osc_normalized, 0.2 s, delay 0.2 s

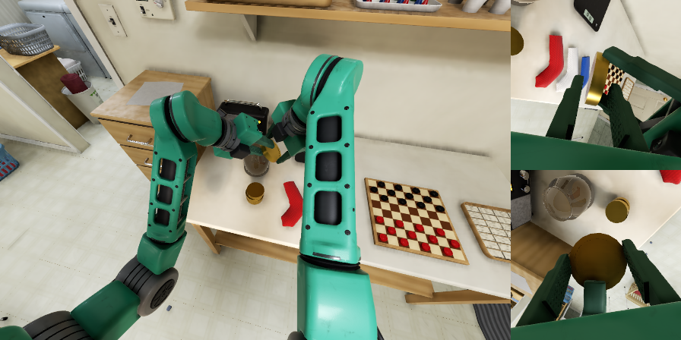R 556 248 323, 4 41 -91, -35 -85 -40, 66. L 533 258 334, 70 -27 -66, 47 -53 71, 32. Base. Camera 255 50 695, 45 40 -80, 67 -74 0

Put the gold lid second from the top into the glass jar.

[0.000, 0.000, 0.000, 0.000, 0.000, 0.000, -0.10, 0.000, 0.000, 0.000, 0.000, 0.000, 0.000, 1.00, 0.000, 0.000, 0.000]
